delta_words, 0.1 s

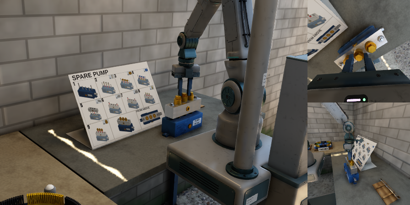R 148 414 1329, 1 100 0, 97 -1 25, 28. Base. Camera 587, 1 33 94, 100 -4 0

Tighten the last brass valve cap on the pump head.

R right 0 close 19 B500500500
